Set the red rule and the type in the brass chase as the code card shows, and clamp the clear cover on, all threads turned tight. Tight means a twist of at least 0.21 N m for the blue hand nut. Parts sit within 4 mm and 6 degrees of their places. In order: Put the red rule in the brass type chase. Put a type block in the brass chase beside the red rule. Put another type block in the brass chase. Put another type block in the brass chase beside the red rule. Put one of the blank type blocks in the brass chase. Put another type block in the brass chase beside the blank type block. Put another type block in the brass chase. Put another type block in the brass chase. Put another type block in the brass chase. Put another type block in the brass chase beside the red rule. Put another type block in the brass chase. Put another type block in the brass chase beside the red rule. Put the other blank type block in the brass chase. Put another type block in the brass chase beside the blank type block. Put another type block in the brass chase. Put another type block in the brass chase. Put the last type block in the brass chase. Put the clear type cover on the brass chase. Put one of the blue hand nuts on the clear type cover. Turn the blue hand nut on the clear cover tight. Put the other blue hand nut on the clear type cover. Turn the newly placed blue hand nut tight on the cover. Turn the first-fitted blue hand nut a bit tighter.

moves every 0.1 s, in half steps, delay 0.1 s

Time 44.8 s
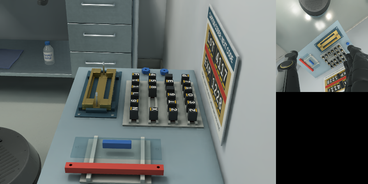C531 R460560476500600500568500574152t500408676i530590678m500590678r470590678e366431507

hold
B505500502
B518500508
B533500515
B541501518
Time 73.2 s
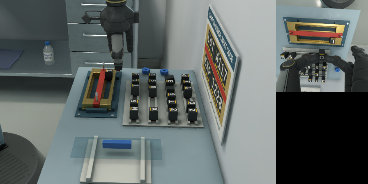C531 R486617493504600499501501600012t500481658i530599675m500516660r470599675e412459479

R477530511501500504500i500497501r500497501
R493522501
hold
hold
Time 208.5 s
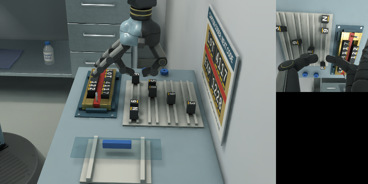C531 R506621475498600500400498503021t500477658i530624658m500521660r470624658e447488551

R549528502r500501499
R518532499
R501522499
R499508499499500499500
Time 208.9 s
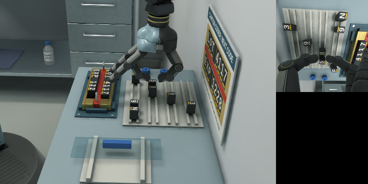C531 R516627476498600499400498503021t500477658i530624657m500521660r470624657e451497550

hold
hold
R499510501
R497520503
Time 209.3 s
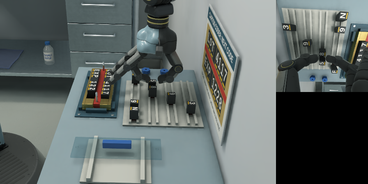C531 R516627475499600499400499503021t500477658i530624657m500521660r470625657e451498550

R497524503
R499520501
R497514500
R499510499
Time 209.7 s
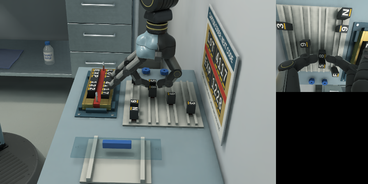C531 R515632476499600499400499503021t500477658i530624657m500521660r470625657e452500550

R500504500
hold
hold
hold
Rt500504500m500496500
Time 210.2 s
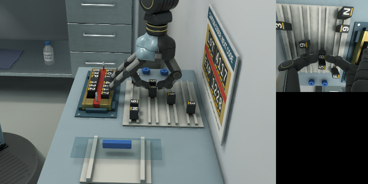C531 R515632476499600499400499503021t500477658i530624657m500521660r470625657e452501549

R499502499t500505500m500494500
hold
R500504500t500500499m500498499
R500504500t500501498i500498502m500496497r500498502
R500498500t500502498i500494505m500494496r500494505
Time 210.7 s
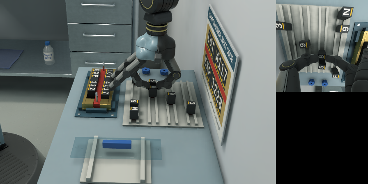C531 R515632476499600499400499503017t500479658i530624657m500519661r470625657e452501549

R500482500i500493506r500493506
R497460500t500503499i500494505m500495498r500493506
R483434497t500504498i500493506m500494498r500492506
R466420494i500492505r500492506
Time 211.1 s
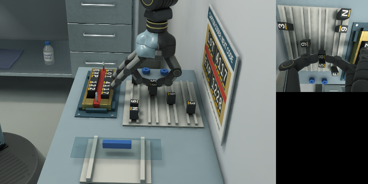C531 R515629476499600499400499503017t500478658i530618663m500518660r470619662e451498550

R432440484501500504500t500505498i500493505m500493497
R404472478501498507500i500494504m500492497r500492505
R390494475500498508500i500492505r500493505e482464504
R386498476500500508500r500493504e483466502
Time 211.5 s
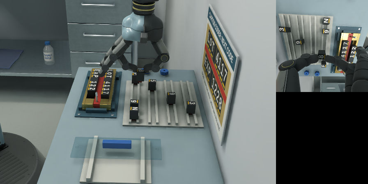C531 R502617473497600499400497503016t500478658i530610668m500518660r470610668e445486551

R387500478501500507500i500494504m500492496r500494503e485470495
R393502478501498507500t500506497i500495503r500498501e486472491
R410510481501498507500r500496502
R431518486501500507500i500499500r500495502
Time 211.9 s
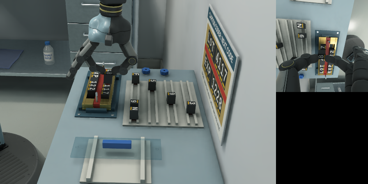C531 R479617468493600500400493502016t500478658i530603673m500518661r470602673e442479551

R461528491i500499500r500496502
R485530495i500499500r500497501
R497520500i500497501r500496501
R500506500499500501500i500496502
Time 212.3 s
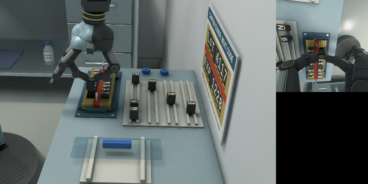C531 R469622467490600500400490502016t500479658i530600674m500518661r470599675e442479548

hold
Ri500496501
hold
R500504500
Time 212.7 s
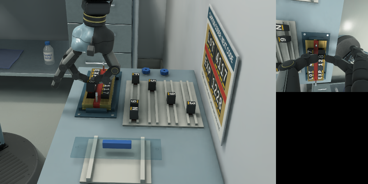C531 R469623467490599500401490502016t500479658i530595676m500518661r470594676e443480548

R500510500500500503500
R497512500
R497512500500500503500
R497510500
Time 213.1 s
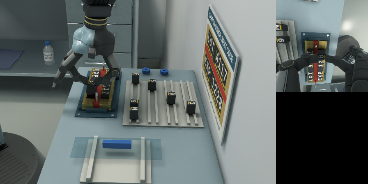C531 R469625467488599500401488502016t500479658i530594676m500518661r470594676e444481548

R500508503
R500508503
R500508503
R500510500
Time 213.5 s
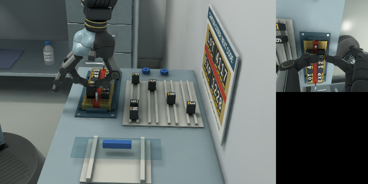C531 R469627467488599500401488502016t500479658i530594676m500518661r470594676e444483548

R500510500
R501506501
R501504501
R501504501502500496500
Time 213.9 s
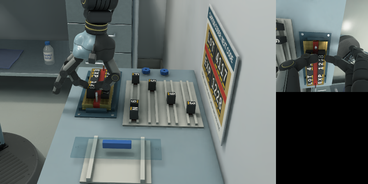C531 R469628467488599500401488502016t500479658i530594676m500518661r470594676e445484548

R497508500500500489500
R494510500500500486500
R493510498499500487500
R496510498500500492500
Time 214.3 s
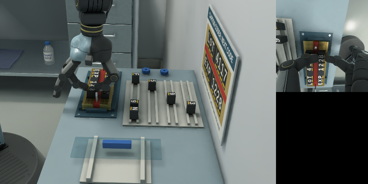C531 R469630467495600500400495502016t500479658i530594676m500518660r470594676e444481545

R499508499500500494500
R497508500
hold
hold
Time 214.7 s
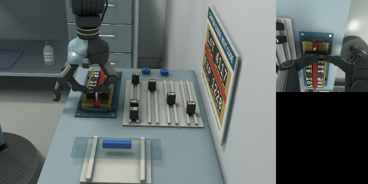C531 R468632467498600500400498502016t500479658i530594676m500518661r470594676e443479543

Rt500505497
Rt500502499m500496499
R500498500t500499500m500500501
R500494500m500501500
R500490500
R499474499t500497500i500507497m500503499r500507497
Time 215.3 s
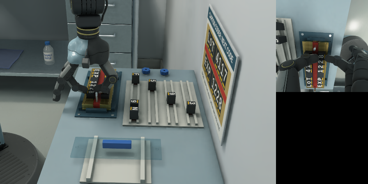C531 R468632467498600500400498502017t500478658i530594676m500518661r470594676e443479543

R502456496t500494500i500515492m500506499r500515492
R506442483i500522488m500507500r500522488
R513440468i500517489m500505500r500519488
R516458456500500497500i500513491r500515489
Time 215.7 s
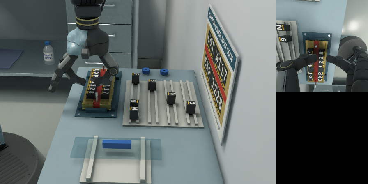C531 R469624466499600500400499502026t500474658i530607670m500523660r470608669e440475544

R516476456i500510492r500509493
R509490472r500506495
Ri500505496
Rr500501499
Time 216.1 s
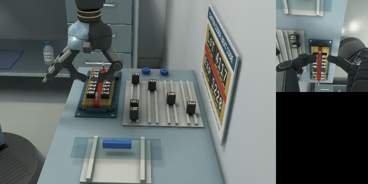C531 R472617458500600500400500502030t500472658i530622659m500525660r470623658e440473540

Rr500501499
hold
Rt500493508i500496504m500508507r500496504
R500500500t500475518i500486511m500528517r500485511
